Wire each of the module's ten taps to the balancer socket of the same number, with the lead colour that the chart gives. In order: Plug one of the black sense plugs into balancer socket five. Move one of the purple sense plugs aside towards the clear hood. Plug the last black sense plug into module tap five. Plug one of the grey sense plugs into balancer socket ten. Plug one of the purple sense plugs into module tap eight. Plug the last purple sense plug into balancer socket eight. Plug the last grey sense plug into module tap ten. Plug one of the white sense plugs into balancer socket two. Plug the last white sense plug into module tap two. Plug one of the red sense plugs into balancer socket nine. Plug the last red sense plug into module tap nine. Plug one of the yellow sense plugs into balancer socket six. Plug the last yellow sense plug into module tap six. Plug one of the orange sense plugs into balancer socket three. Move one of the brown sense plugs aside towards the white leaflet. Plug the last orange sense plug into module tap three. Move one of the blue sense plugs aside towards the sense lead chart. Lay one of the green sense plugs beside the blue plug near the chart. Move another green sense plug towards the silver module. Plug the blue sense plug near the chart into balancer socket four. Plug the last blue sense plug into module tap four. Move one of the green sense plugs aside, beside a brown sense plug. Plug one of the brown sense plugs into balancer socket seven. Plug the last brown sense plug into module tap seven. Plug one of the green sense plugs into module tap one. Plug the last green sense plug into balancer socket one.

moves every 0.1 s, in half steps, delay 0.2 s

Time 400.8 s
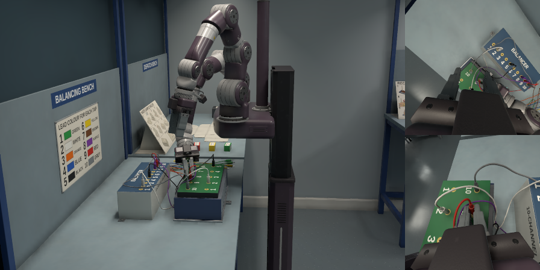C513 R485635647514564424401503485010e498539719 L474587622477597488453500588050e520486671

R496488502
R497484504
R500484504
hold
R502494500
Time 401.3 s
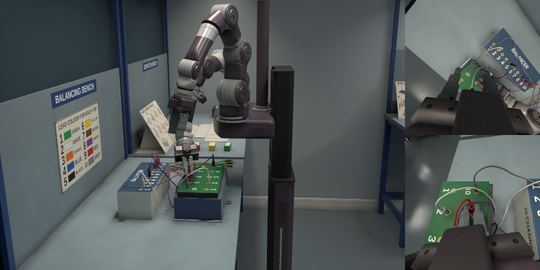C513 R484634647513564424401503486010e498537720 L474587622477597488453500588050e520486671

hold
hold
R502502502498500500500
R502506502496500502500
R502508502494500503500
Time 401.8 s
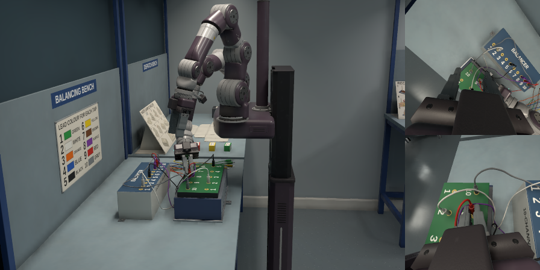C513 R484632647513564424401503486010e498536720 L474587622477597488453500588050e520486671

R502506500
R500504500496500500500
hold
hold
R502498504
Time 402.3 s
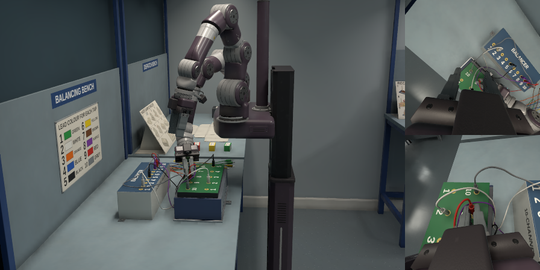C513 R485634646512562422401501485010e498539720 L474587622477597488453500588050e520486671

hold
R502500502
R502504502
R502506502
R502508502
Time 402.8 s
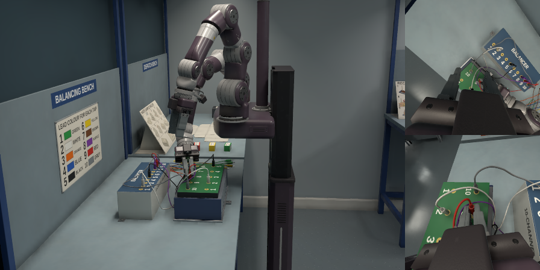C513 R485634647512561422401501486010e498539720 L474587622477597488453500588050e520486671

hold
R502506502
hold
R502506500
R500506502
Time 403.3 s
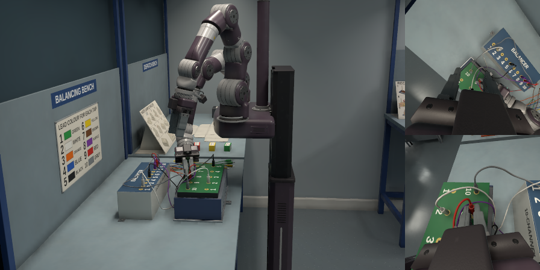C513 R485634647512561422401501485010e498540720 L474587622477597488453500588050e519486671

R500504502
R500504504
R502504504
R504506503
hold
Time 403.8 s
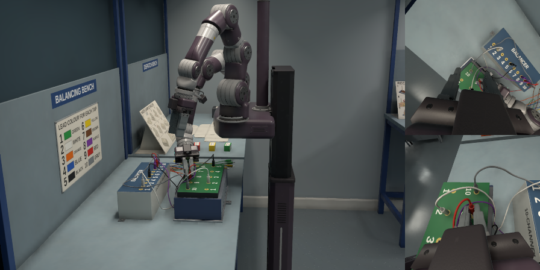C513 R485634647512561422401501485010e498539720 L474587622477597488453500588050e520486671

R504504502
hold
R504506500
hold
R502506498
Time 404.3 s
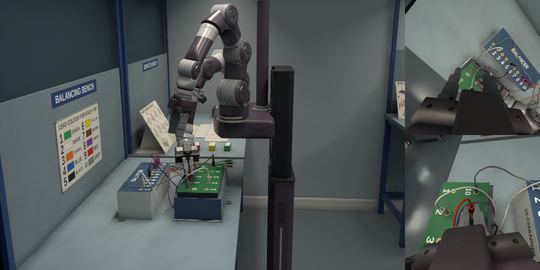C513 R485634647512561422401501486010e498539720 L474587622477597488453500588050e520486671

hold
R500504498
R498504500
hold
hold
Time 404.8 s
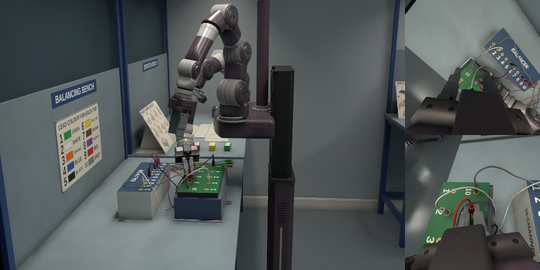C513 R485634647512561422401501485010e498539720 L474587622477597488453500588050e519486671

R496504502
hold
R496504504
R499504506
hold
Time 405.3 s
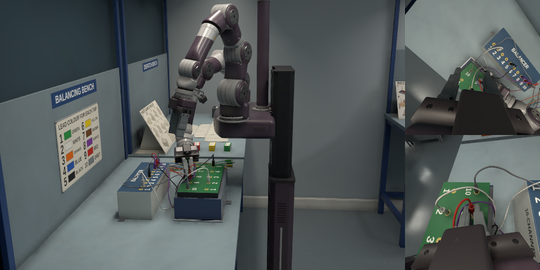C513 R485634647513561422401502485010e497540720 L474587622477597488453500588050e520486671

R499506508
R501506508
R505506505
hold
R507506505
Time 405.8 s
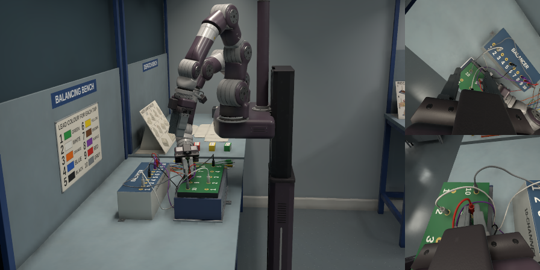C513 R484634647512560421401501485010e497540720 L474587622477597488453500588050e520486671

R502504502
R500504502
hold
R500504504
R500506504
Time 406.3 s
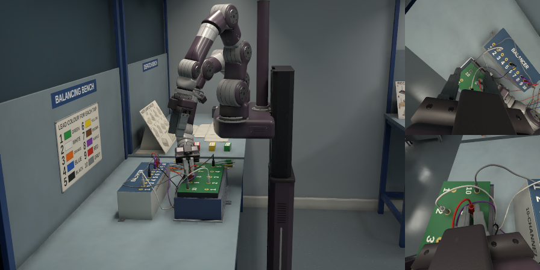C513 R485635647512561422401501485010e498540720 L474587622477597488453500588050e520486671

hold
R500508502
R502508502500500500500
hold
R502508502500500498500
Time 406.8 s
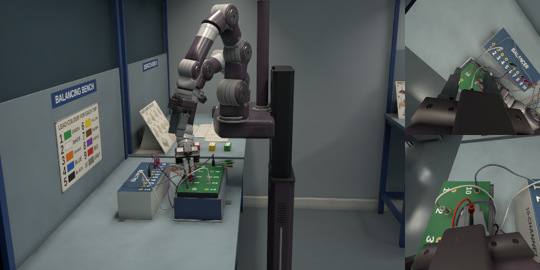C513 R485635647512561421401501485010e498540720 L474587622477597488453500588050e520486671

hold
R502506502
R502506502500500500500
hold
R502504502
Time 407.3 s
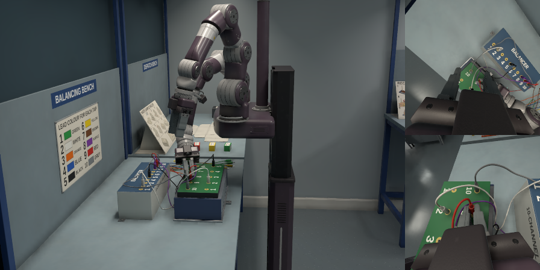C513 R485635647513560421401502485010e497541720 L474587622477597488453500588050e519486671

R502504500
hold
R500504502
R502504502
hold
R504504503
R504504502
R506504499
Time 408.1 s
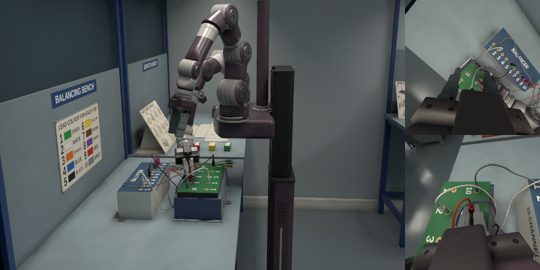C513 R485635647513559421401502485010e497541720 L474587622477597488453500588050e520486671

hold
R504504500
R504504498
R503504496
hold
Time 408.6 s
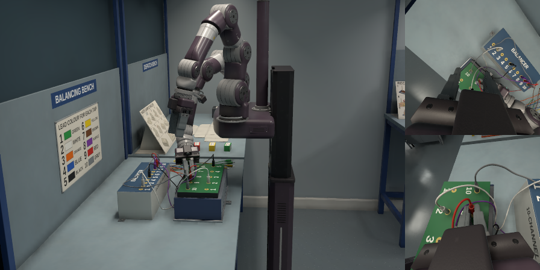C513 R485635647513559421401502485010e497541720 L474587622477597488453500588050e520486671

R502504496
R500504496
hold
R498504498
hold
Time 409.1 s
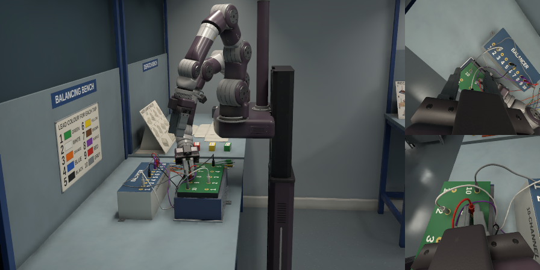C513 R485635647514560421401502485010e497541720 L474587622477597488453500588050e519486671

R498504500
hold
R498504502
R500504504
hold
R502504504
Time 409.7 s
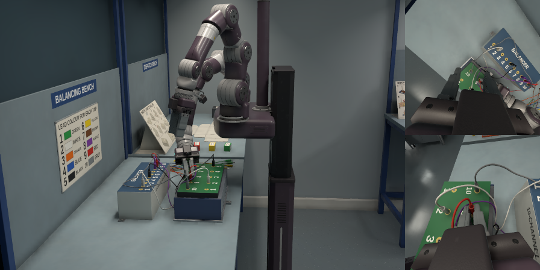C513 R485635647514559421401502485010e497541720 L474587622477597488453500588050e520486671

R505504505
hold
R506504503
R508504503
hold
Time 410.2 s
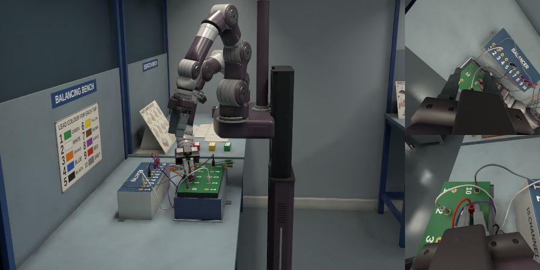C513 R485635647513559420401502485010e497541720 L474587622477597488453500588050e520486671

R510506501
hold
R510506499
R510506497
R511506495
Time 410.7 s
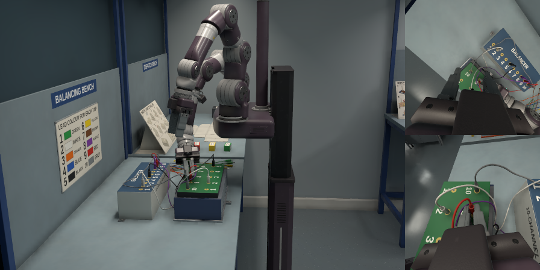C513 R485635647512559420401501486010e498541720 L473587622477597488453500588050e520486671

R509506493
R507506493
R504498500500500500500
hold
hold
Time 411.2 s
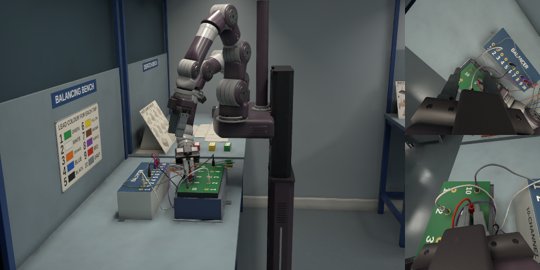C513 R485635647512560421401502486010e498541720 L473587623477597488453500588050e519486671

hold
hold
R504494500
R504488500
R504484500
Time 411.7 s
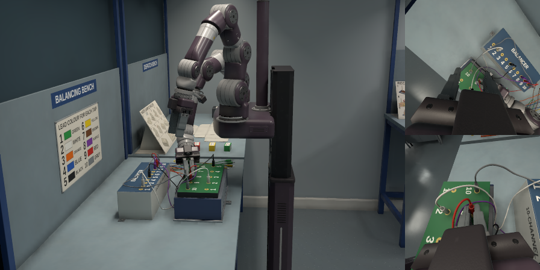C513 R485635647512560421401501486010e498540720 L473587622477597488453500588050e520486671

R502484502
R500488502
hold
hold
hold
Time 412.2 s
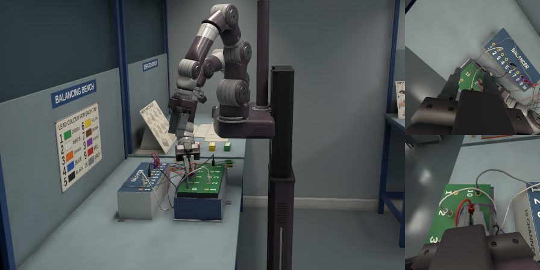C513 R485632647512560421401501486010e498538720 L474587622477597488453500588050e520486671

R502494502
R502484502
R502464502
R500442504500496504500
R495426511498482518500
R491422523496466535500
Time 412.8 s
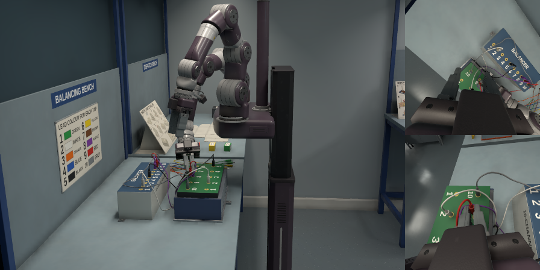C513 R485629647512560421401501486010e499535721 L474587622477597488453500588050e520486671

R486446550496456547500
R481474577496452553500
R478490587495446557500
R478494587495442559500
R480496583495438561500
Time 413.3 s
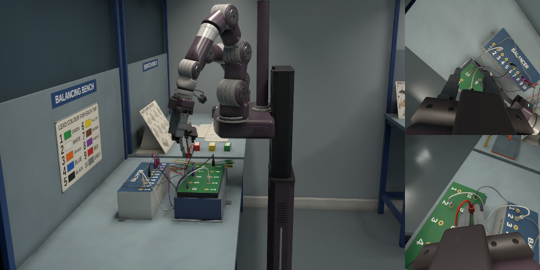C513 R482615656515562423413470460010e499521730 L474587622477597488453500588050e520486671

R481494579493436563500
R485494576493432561500
R487494576493430561500
R487494574493428559500
R490494572491426557500
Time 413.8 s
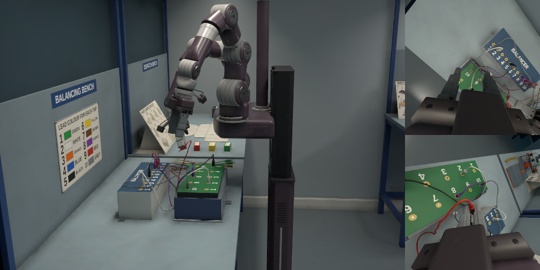C513 R477613675519566428465436432010e495517742 L474587622477597488453500588050e520486671

R492496571490422556500
R494498571488420554500
R495500573488420552500
R495504575488418550500
R497508577487418546500
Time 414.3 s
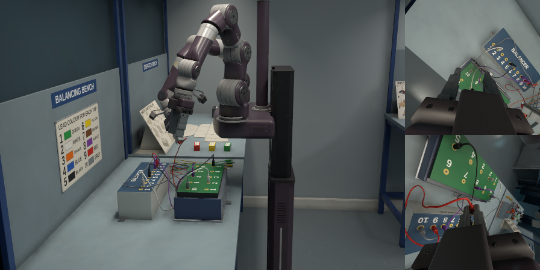C513 R473612695528573438553434446010e494515751 L474587622477597488453500588050e519486671

R499512577485418542500
R500516581485418540500
R498520585484420538500
R496522589484422534500
R497524591483426530500
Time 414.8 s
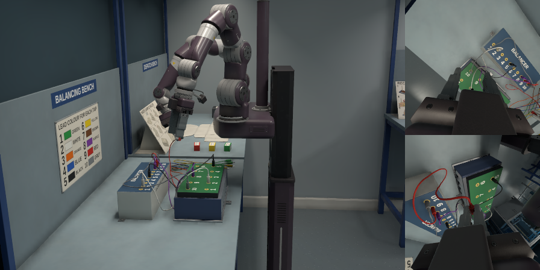C513 R472614712536579450591459501010e492515758 L474587622477597488453500588050e519486671

R495526595485432526500
R493526595487440524500
R493524591488452520500e494518537
R494522583492466515500 Le500500500
R495516561497486508500
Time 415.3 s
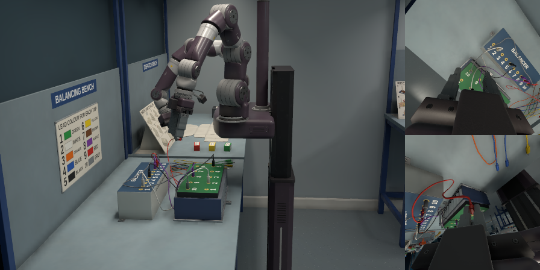C513 R470620737541583463575492566010e489519767 L474587622477597488453500588050e519486671

R497510539500500504500
R500506518
R501500508500502500500
hold
hold
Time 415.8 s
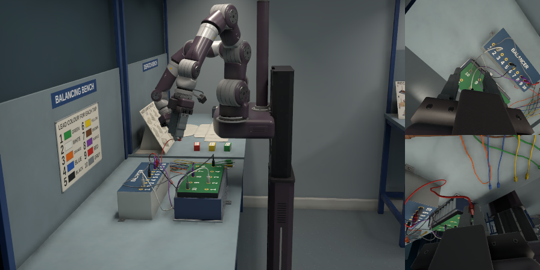C513 R468624751540585465566500575010e487521773 L473587622477597488453500588050e519486671

hold
B494502500
B483506500
B470510500
B459514500
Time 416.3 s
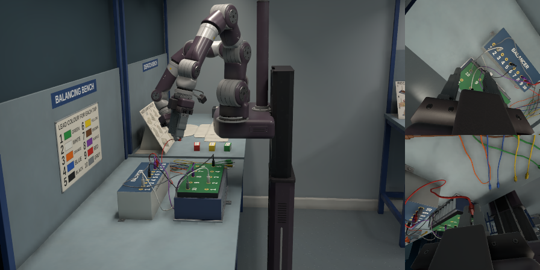C513 R469625751540585465567500574010e488521773 L474588622478597488453500588050e520486670

B449518501
B442520501
B438521501
R498500500 B437522501
B439522501
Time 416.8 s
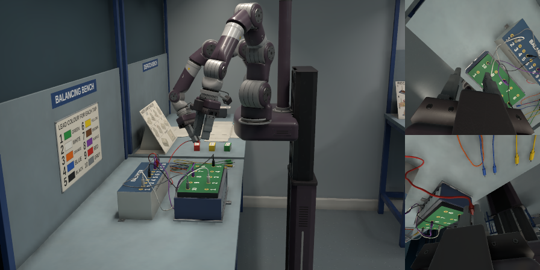C513 R493624739540585465567500575010e509520763 L499587610477597488452500588050e542486661

B444520501
B451517500
B460513500
B471510500
B484506501
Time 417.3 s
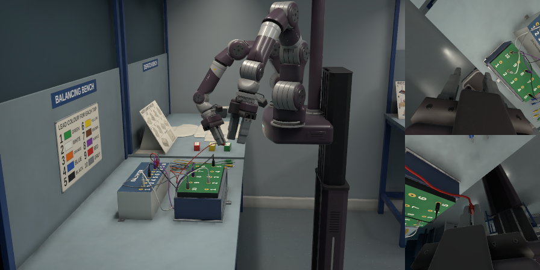C513 R521624725539585465567500575010e537521749 L527587596477597488452499588050e570486646

hold
hold
hold
hold
hold
